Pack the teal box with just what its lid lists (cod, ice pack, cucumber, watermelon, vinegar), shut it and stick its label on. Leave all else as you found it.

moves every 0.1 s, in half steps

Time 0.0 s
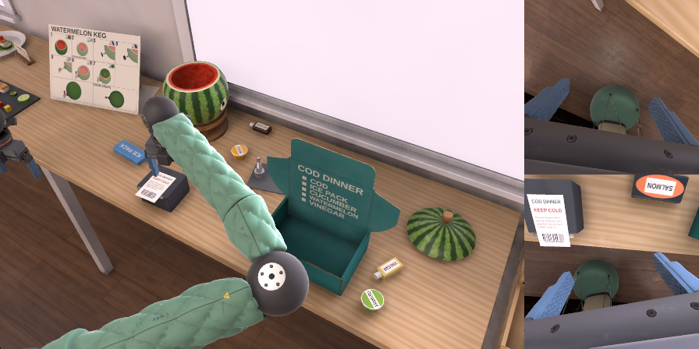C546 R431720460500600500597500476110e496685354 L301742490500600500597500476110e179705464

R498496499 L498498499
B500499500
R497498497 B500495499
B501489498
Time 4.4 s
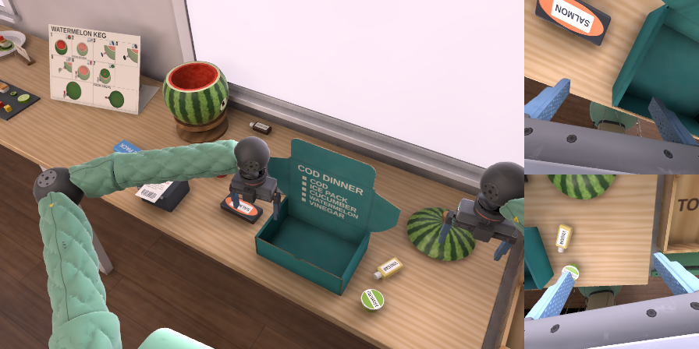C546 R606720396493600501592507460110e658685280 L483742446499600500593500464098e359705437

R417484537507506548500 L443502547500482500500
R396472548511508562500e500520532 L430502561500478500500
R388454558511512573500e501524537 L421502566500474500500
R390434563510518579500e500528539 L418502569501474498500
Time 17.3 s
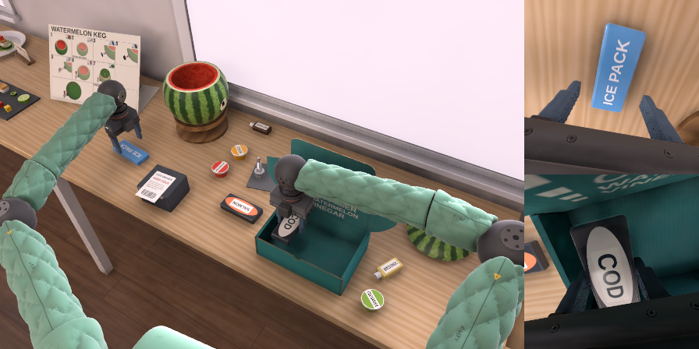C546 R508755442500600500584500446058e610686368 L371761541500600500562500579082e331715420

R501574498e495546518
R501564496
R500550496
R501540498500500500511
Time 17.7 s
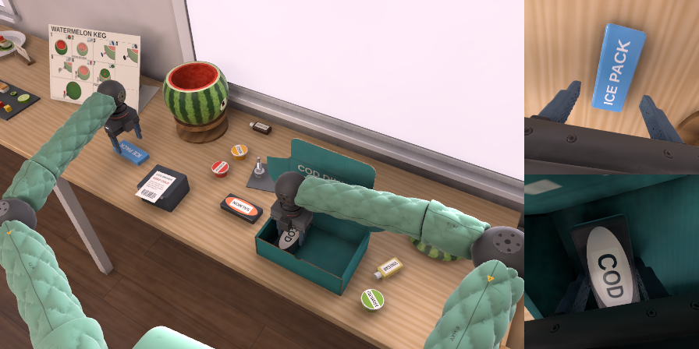C546 R508772442500600500584500446058e611693370 L371761541500600500562500579082e331715420

R501522498
hold
hold
hold
hold
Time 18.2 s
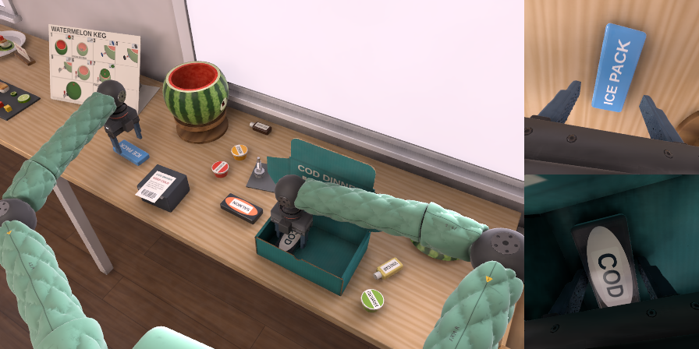C546 R508774442500600500584500446069e611695370 L371761541500600500562500579082e331715420

R501476498 L494508504500500500497
R501450496 L487522512500500500493
R500422496e493466497 L485538511
R499402491e491456495 L491546507
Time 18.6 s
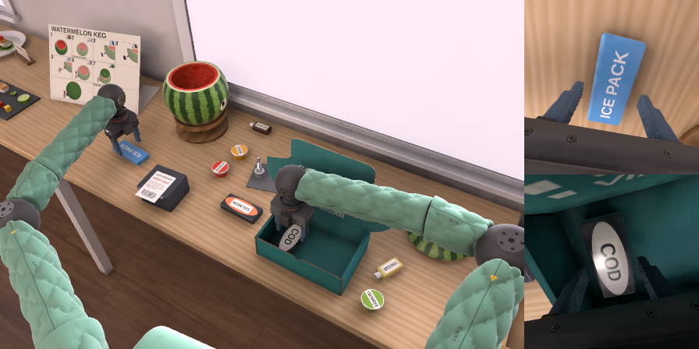C546 R508762442500600500584500446069e611690369 L368768543500600500562500579075e332716421

R504392484e498454489 L496546500
R516396474502500501476e508458479 L499534497500500500478
R543418454503500499500 L501516496
R567446436
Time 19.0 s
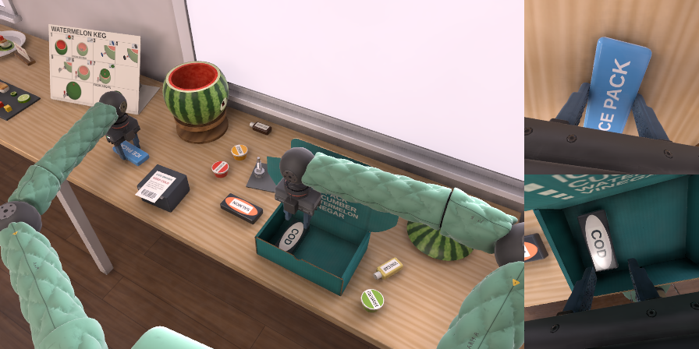C546 R514742434501600501584500446045e615679362 L368774544501600500562500579058e332719421

R579464428503500499500
R582472426503500497500e562494427 L501504498500500500495
R584472425e563492419
R580472426503500499500e559498418
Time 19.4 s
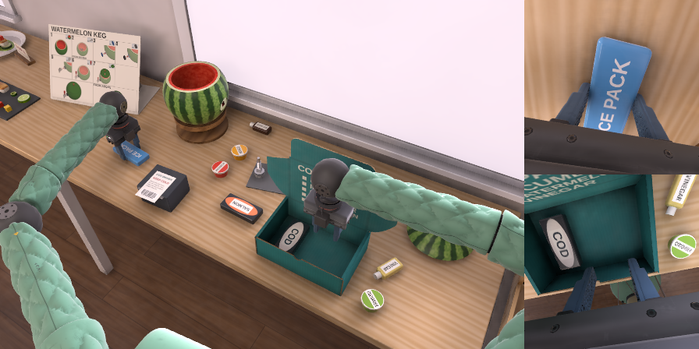C546 R532736419502600504584500447045e630677343 L368774544501600500562500579058e332719421

R580472426503500499500
R583472425501500496500
R583474425501500496500
R583472425e551510402
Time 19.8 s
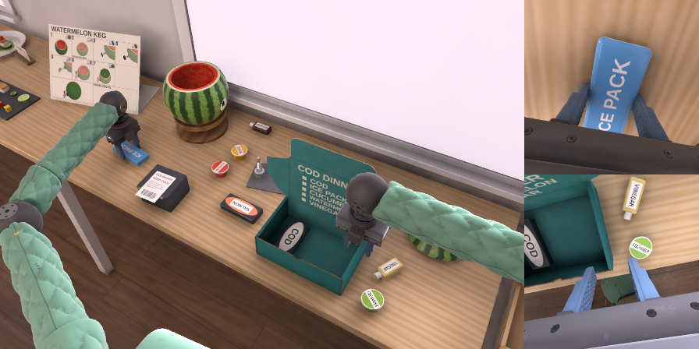C546 R547731405503600506585500447045e644678322 L368774544501600500562500579058e333719421

R583472425503500499500e546510396
R581472424503500497500
R580474426
R576474431501500498500
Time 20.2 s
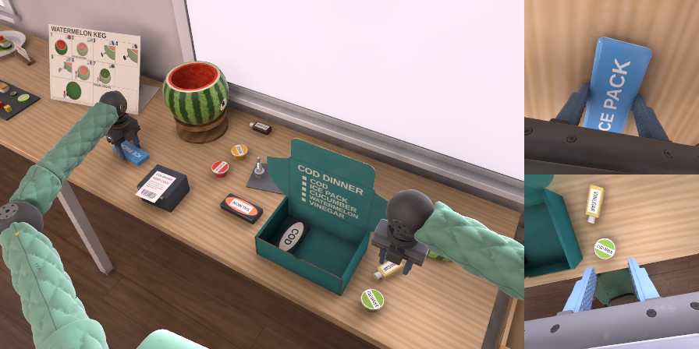C546 R565726389505600508585500447045e653681297 L368774544501600500562500579058e333719421

R559478446
R543484461501502498500e511510449
R521492480
hold
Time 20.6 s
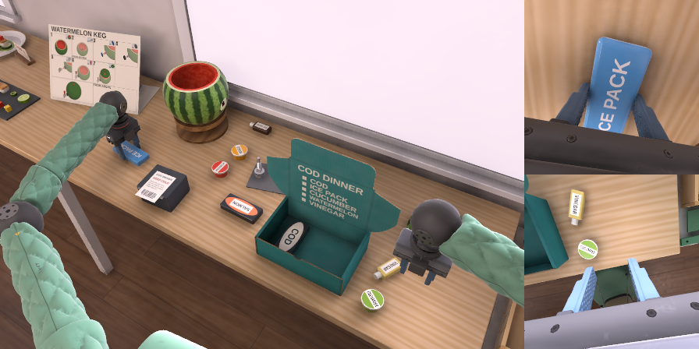C546 R574723380505599509584500446045e657684284 L368774544501600500562500579058e333719422

R501498498
hold
hold
L501502498
hold
R501498498
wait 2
L501484498
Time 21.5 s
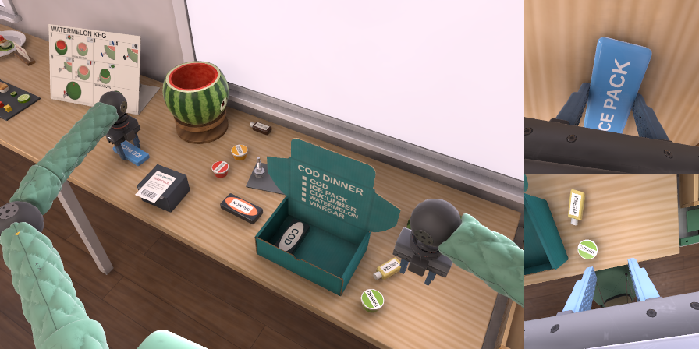C546 R574723380506599509584500446045e657684284 L368774544501600500562500579058e333719422

L501460498
R501498496 L502426494
L506402490502502501500
L524398477502508501500e509466505
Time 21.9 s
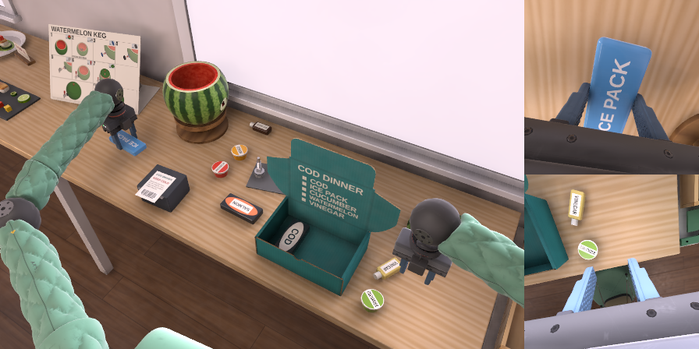C546 R574723380506599509584500446045e657684283 L369758543500600500563500578058e333716421

L545414461499512502500
L565442448500518500500
L578470438498524499500
L583484433498526499500
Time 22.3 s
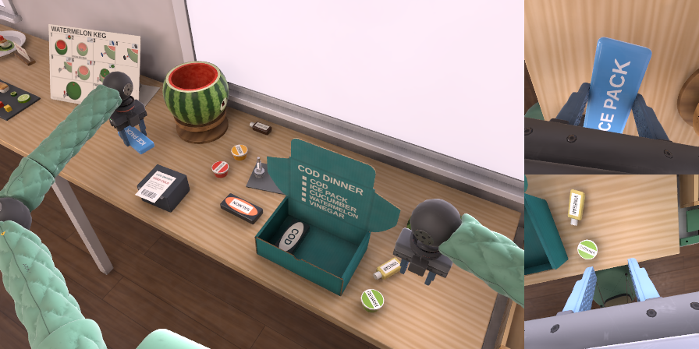C546 R574723380506599509584500446045e657684284 L383748531500600500574500568058e329712418

L584490432498526499500e497500497
L587490429500526500500e500498500
L587488429500526500500e505498504
L587488429498526499500
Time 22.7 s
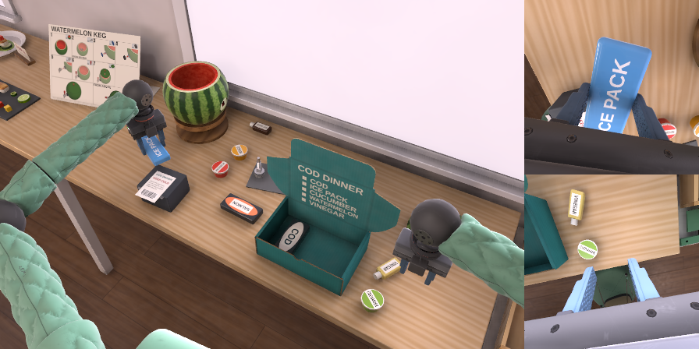C546 R574723380506599509584500446045e657684284 L401747517499600500585500552058e327711416

L585490430498526499500
L587492429499528497500
L587492430499526497500
L587488430500526500500e524492520
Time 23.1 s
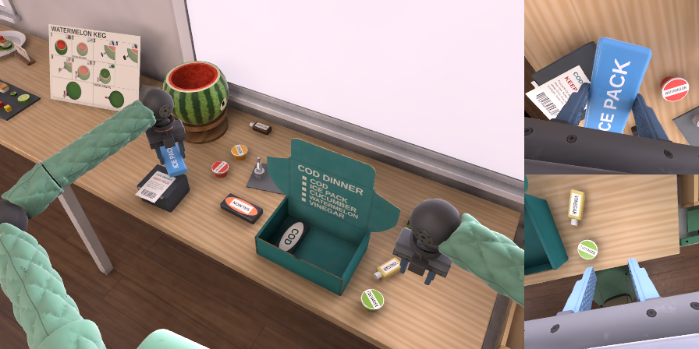C546 R574723380506599509584500446045e657684284 L419745502500600500594500535058e327712417

L587490430500526500500
L587488430498526499500
L585490430498526499500
L584490432500526500500e535494526
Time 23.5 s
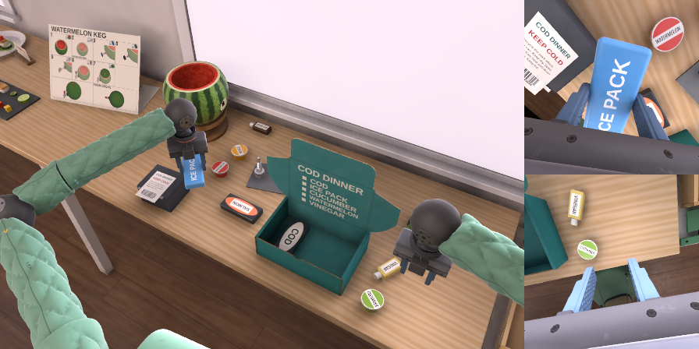C546 R574723380506599509584500446045e657684284 L437744488500600500599500516058e332711420

L587490430500526500500
L585488430498526499500
L587488429498528499500
L582490431500526500500e553496535
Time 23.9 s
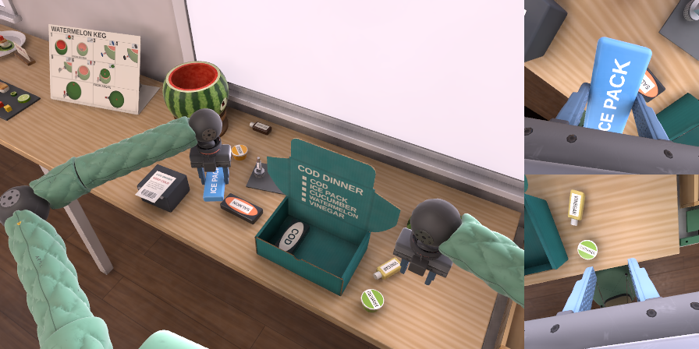C546 R574723380506599509584500446045e657684284 L453742475500600500600500498058e339709425

L585492430500526500500e557492537
L582490431500526500500e559492536
L582490433498526499500e564492535
L585490430499526497500e570492535
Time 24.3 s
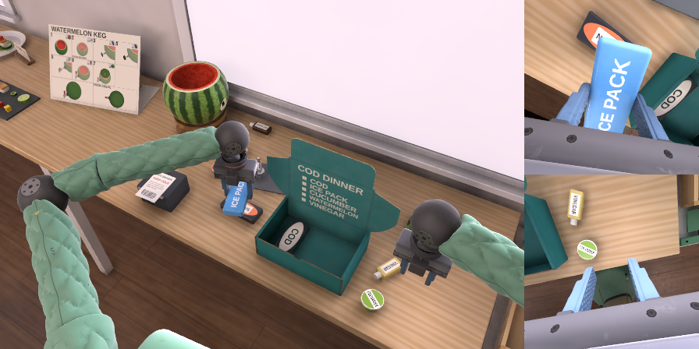C546 R574723380506599509584500446045e657684284 L474741458500600500597500476058e350707432

L587488430501526498500
L585490430500526500500
L582488431500526500500
L580490432500524500500e582494532
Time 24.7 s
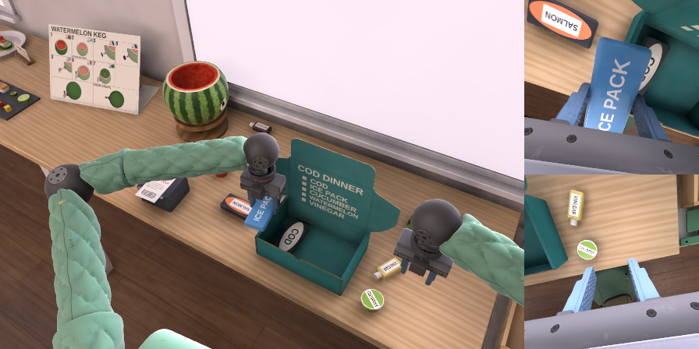C546 R575723380506599509584500446045e657684284 L490740446500600500592500460058e366705439

L576492437500522500500e579494528
L557492451498518499500e565496521
L538492468499514497500e544498513
L517494483
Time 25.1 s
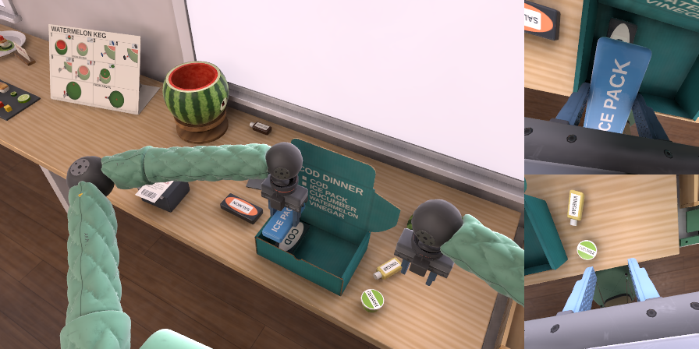C546 R575723380505599509584500446045e657684284 L503739435500600500585500448058e379702443

L503496493500502500500
hold
hold
hold
hold
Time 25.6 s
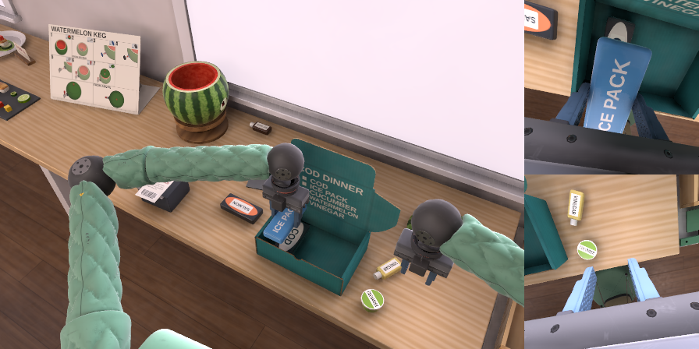C546 R575723380505599509584500446045e657684284 L504739434500600500585500447058e380702444

L494494498
hold
hold
L496496499
hold
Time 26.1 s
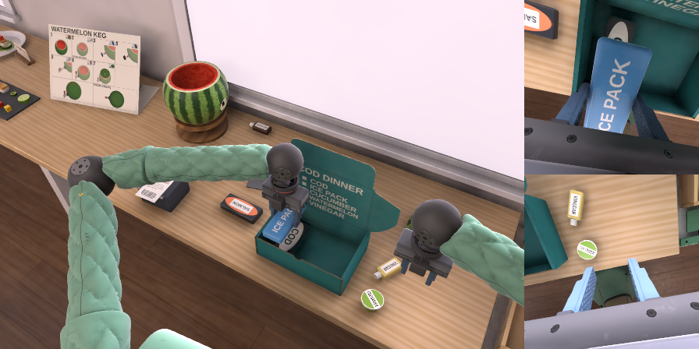C546 R575723380505599509584500446045e657684284 L504738434500600500585500447058e380702443

hold
L503510508
L510526519
L516544532
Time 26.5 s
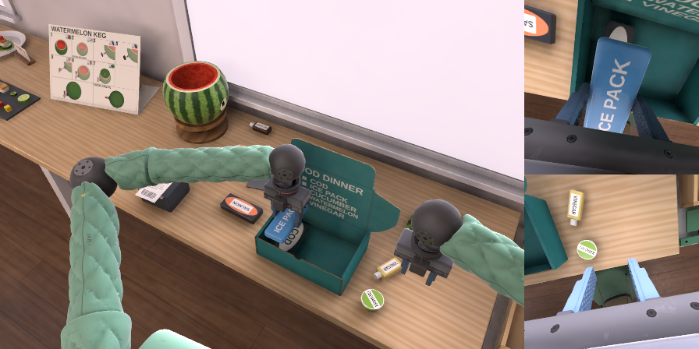C546 R575723380505599509584500446045e657684284 L505741436500600500585500447058e381704444

L520560538
L515572527501500498500
L506574513
L499564504e506532502
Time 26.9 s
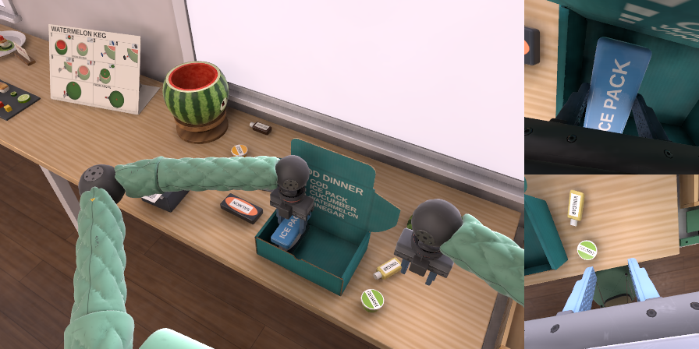C546 R575723380505599509584500446045e657684284 L509759442500600500585500447058e383712445

L496552499
L496538499
L498530499500500500511
L498518499
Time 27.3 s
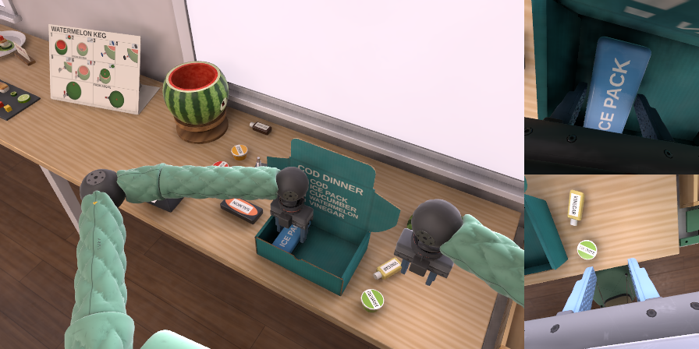C546 R575723380506599509584500446045e657684284 L509767442500600500585500447069e382716445

hold
hold
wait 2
Re501494509 L498478499e506488502
L498454499
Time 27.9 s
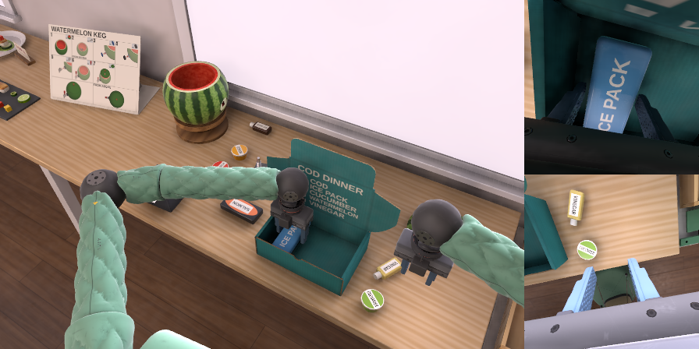C546 R575723380505599509584500446045e657684284 L508766442500600500585500447069e382716445

L497424497
L492408493
L492396488e507454498
L489400485e503454497
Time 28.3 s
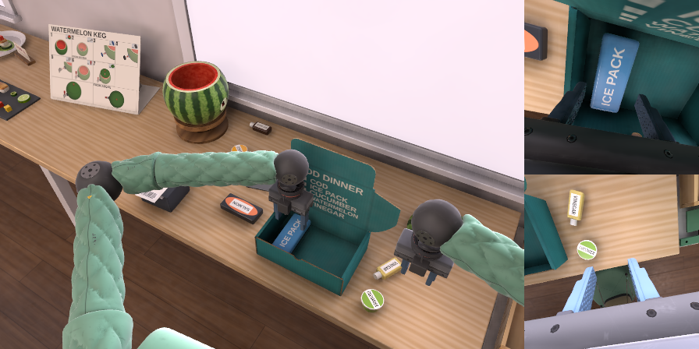C546 R575723380505599509584500446045e657683284 L508751441500600500585500447069e382707445

L489418485
L490444488
L494472493
L496490499
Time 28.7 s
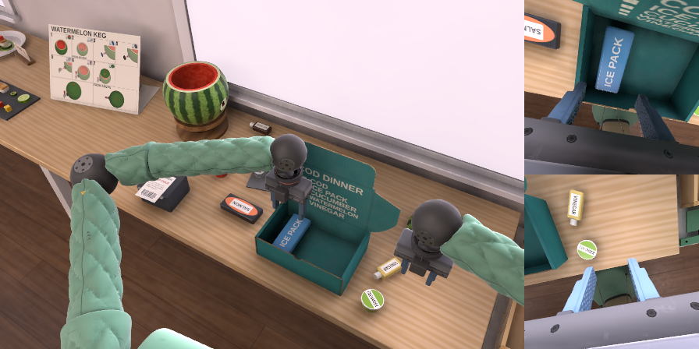C546 R575723380505599509584500446045e657683284 L506735439500600500585500447069e382701444

hold
hold
B499501500
B494505498
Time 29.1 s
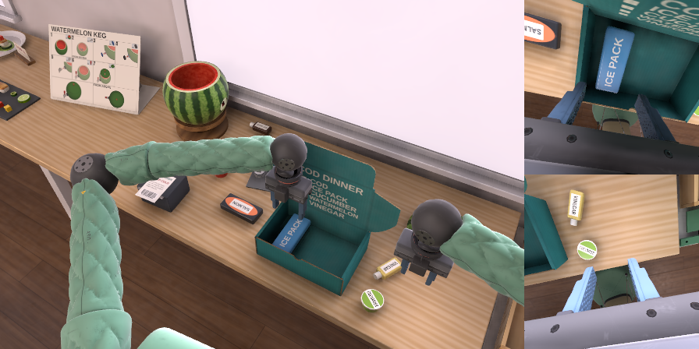C546 R575723380505599509584500446045e657683284 L506735439500600500585500447069e382701444

B483512494
B472520490
B463527487
B457532485
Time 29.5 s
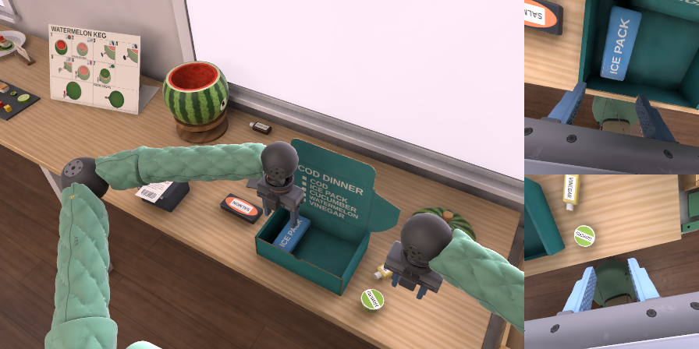C546 R568723372506599509583500444045e645683272 L501735432500600500583500445069e374700439

B453536484
B454535484
L503502503500500500500 B457532485
B464527488
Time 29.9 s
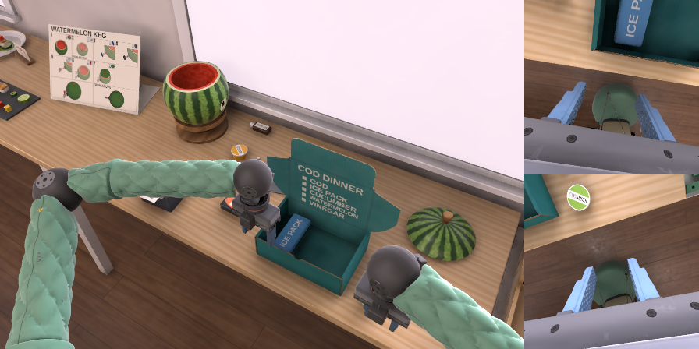C546 R548723353506599508580500440045e624683251 L485735417500600500581500441069e362701431

B473520491
B485511495
hold
hold
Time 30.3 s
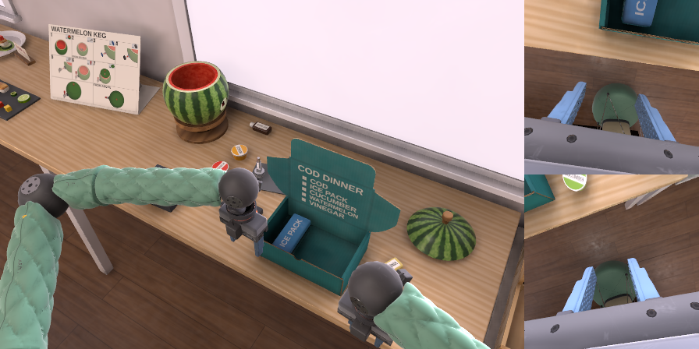C546 R541723347507599508579500439045e615683244 L479735412501600500579500439069e356701428

hold
hold
hold
hold
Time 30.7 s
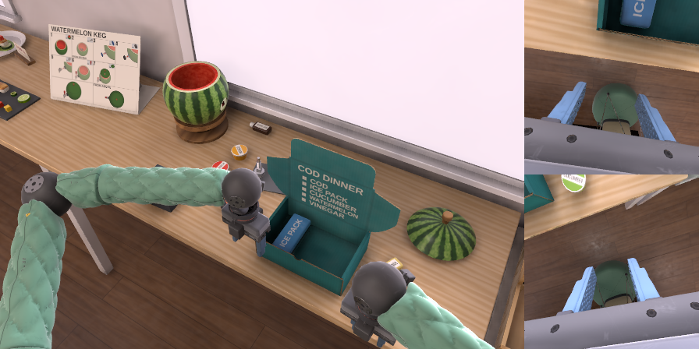C546 R542723347506599508579500439045e615683244 L480735412500600500579500439069e356701428

hold
hold
hold
hold
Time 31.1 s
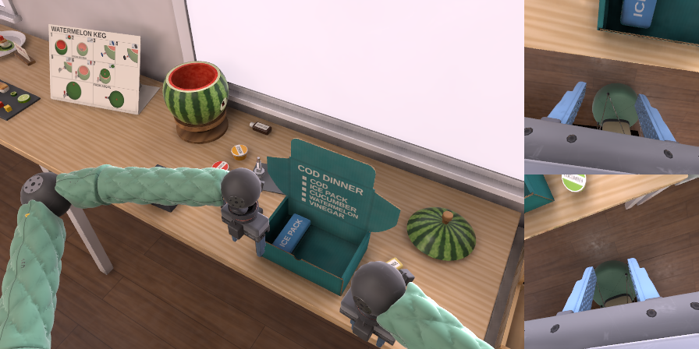C546 R543723347506599508579500439045e615683244 L480735412500600500579500439069e356701428

R501510509501498498504 L489502517
R505524526501498498511 L482508540503498499503
R513544544503496499500 L476516568503498497500
R519558557503496499519 L471520587503498497500
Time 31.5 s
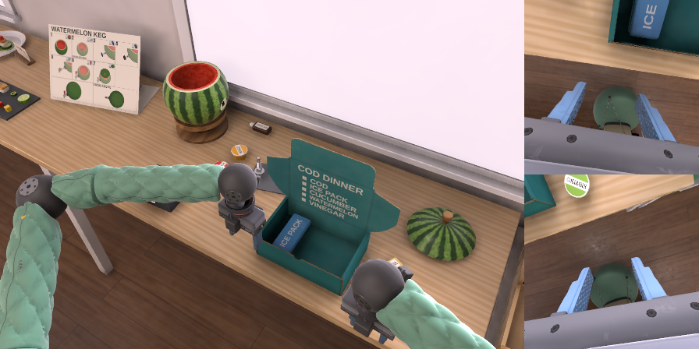C546 R544729353507599509580500440056e616686247 L477737420501600501580500440071e352703428

R522566564503496497500e501524548 L466524599503498497500
R523568569503494497508e500522549 L465522602505498498500
R524570567505494498500e500530549 L464522606506496496500
R524568567505494498507e499532553 L465522602506496496504
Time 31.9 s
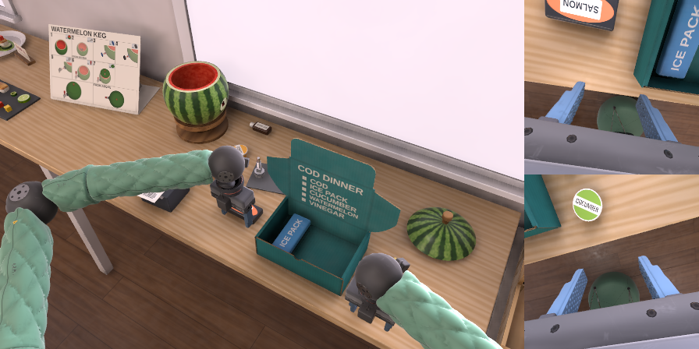C546 R550744367508599511582500443072e616691256 L470743443503600504581500442072e344707426

R522566564503494497500e496526554 L466524600505498498500
R521564562503494497503e494524554 L465524602505498498500
R516548547503496497500 L467522603506496496500e494516500
R512532530503498497500e496518533 L467520603508496497503e499512502
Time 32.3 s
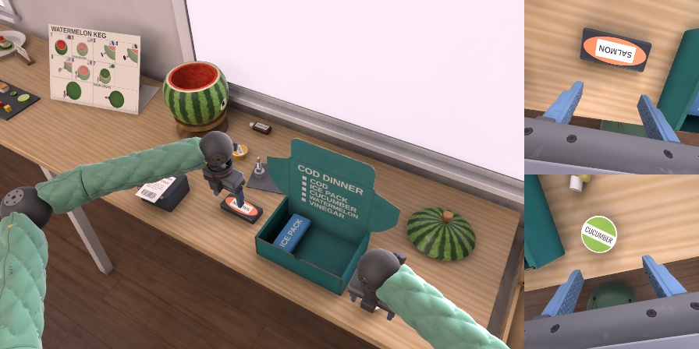C546 R554757379509599513584500446082e615695265 L464748463505600506582500443076e339710425

R505512515503498499500 L466522600508498497500e506510502
L466524600505498498500
L468518601505496498500
R499498497 L470522600506496496503
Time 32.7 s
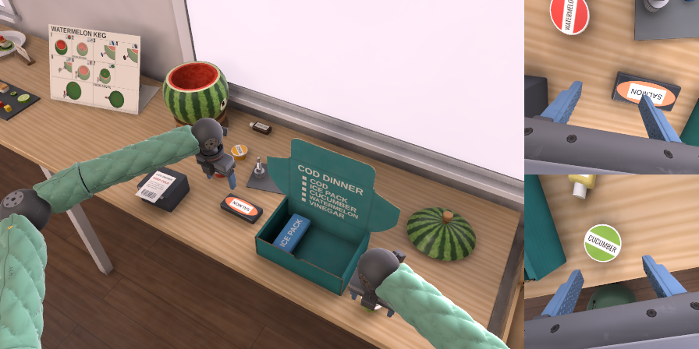C546 R556760382509599514585500447082e615696266 L455754488507599510584500445079e339712425

L470522600506498496500
L471520592505498498500
L476516574505498498500e532512510
L484510552e528504506
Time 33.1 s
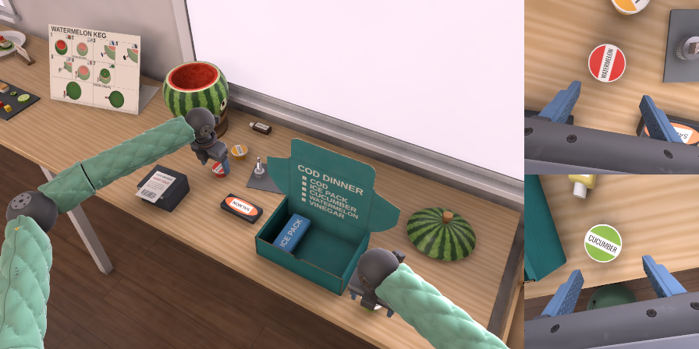C546 R555760383509599514585499447082e615696266 L449760508509599513585500447082e341715426

L493502523e523504507
hold
hold
hold
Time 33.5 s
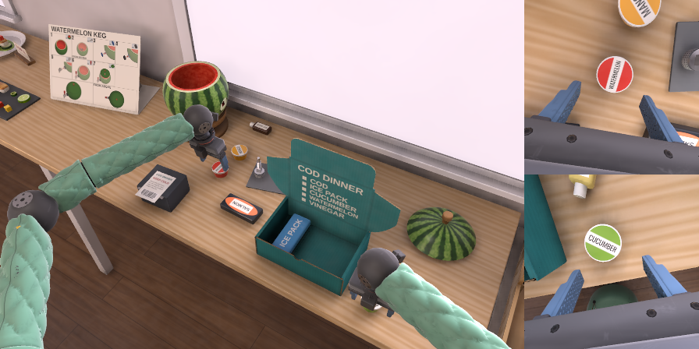C546 R555760382509599514585500447082e615695266 L448760512509599514585500447082e342715426

hold
hold
L503494497
hold
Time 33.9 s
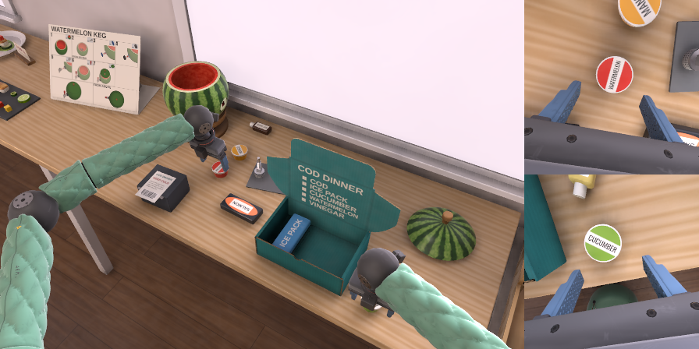C546 R555760383509599514585500447082e615695266 L449760512509599514585500447082e342715427

hold
hold
R505506515502500501497
R511516532502500501493
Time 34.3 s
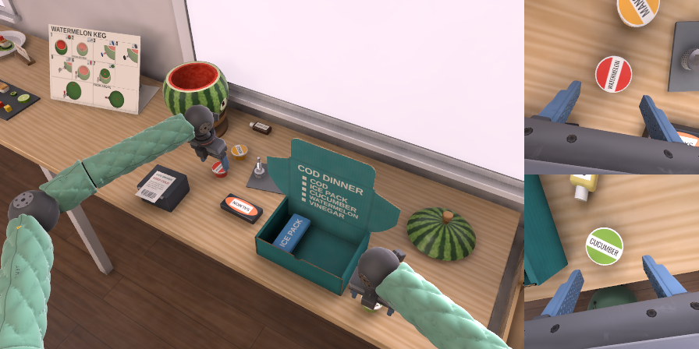C546 R556761384509598515585500447082e615696267 L449760512509599514585500447082e343715427

R513536539 L501498498
R512550535
R507552520e494522532
R502542505
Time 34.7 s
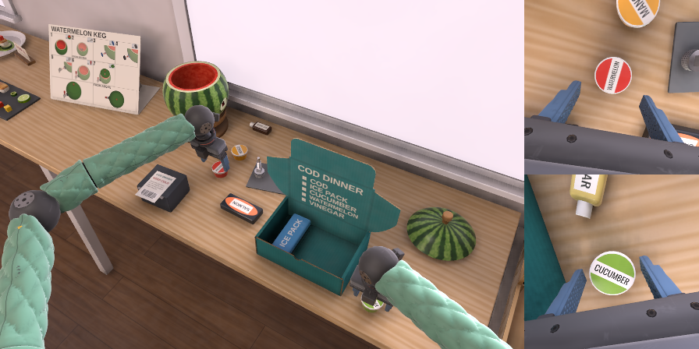C546 R559772391509599515585500447075e614700273 L449760512509599514585500447082e343715427

R499522497
hold
hold
R501498498500502500479
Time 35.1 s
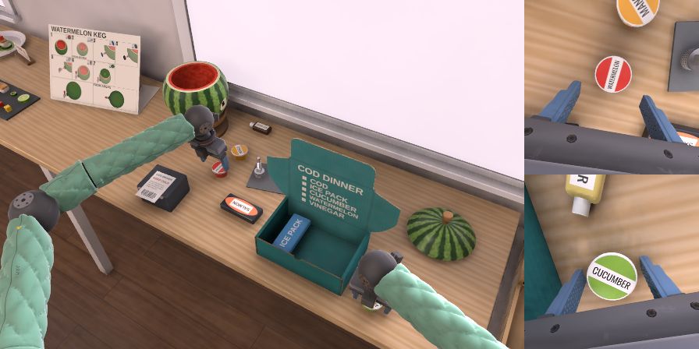C546 R558774391509598515585500447075e614701273 L449760512509599514585500447082e343715427

hold
hold
hold
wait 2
R499480497
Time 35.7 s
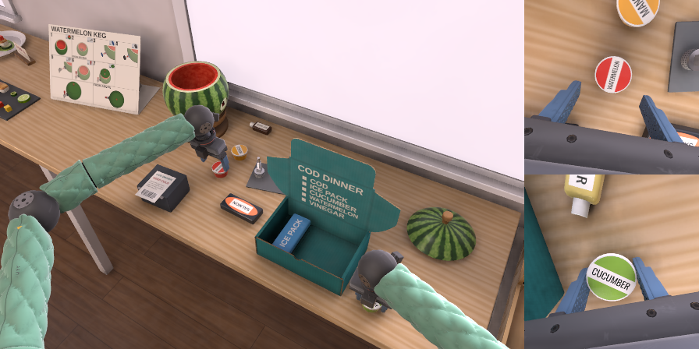C546 R558774391509598515584500446057e614701273 L449760512509599514585500447082e343715427

R499458497
R499434497
R497416501e495472507
R485408511e490464522
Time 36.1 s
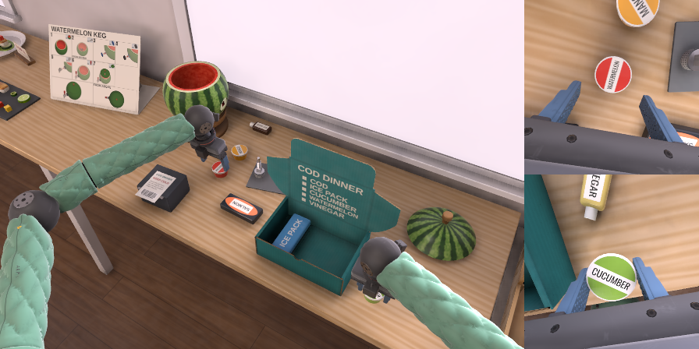C546 R558759392509598515584500446057e614696272 L449760512509599514585500447082e343715427

R470408523e482460542
R453430540e472466566
R439450554e468478582
R430466561e462484595
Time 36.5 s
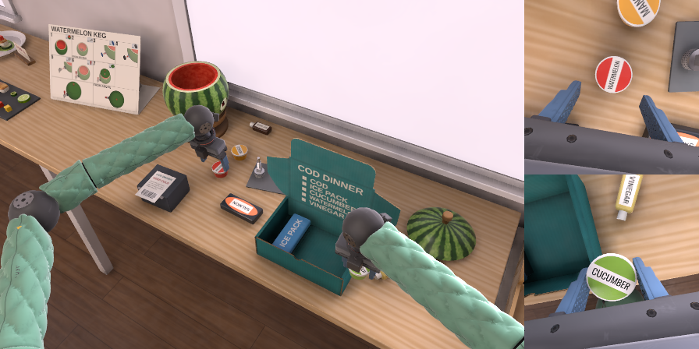C546 R547746401509599515584500446057e609688283 L449760512509599514585500447082e343715427

R427472562e457484595
R427478562e453488594
R425476561e450488592
R430476559502502501500e450492586
